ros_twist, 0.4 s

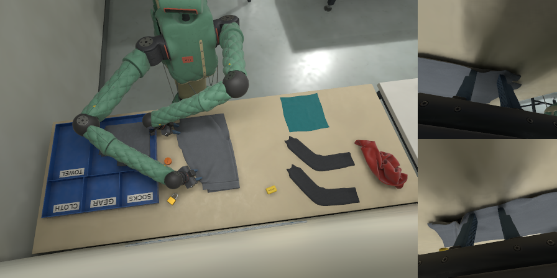R 798 -210 18, -12 56 -82, -98 -21 0, 39. L 488 -239 18, 7 57 -82, -99 12 0, 38. Base. Camera 1088 -214 1237, -36 10 -93, 33 94 -2

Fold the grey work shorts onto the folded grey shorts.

right_twist: {linear: {x: -0.001, y: -0.001, z: -0.001}, angular: {x: -0.01, y: -0.02, z: 0.00}}
right_gripper: {position: 0.038}
left_twist: {linear: {x: 0.000, y: 0.000, z: 0.000}, angular: {x: 0.00, y: 0.00, z: 0.00}}
left_gripper: {position: 0.038}
cmd_vel: {linear: {x: 0.000, y: 0.000}, angular: {z: 0.000}}
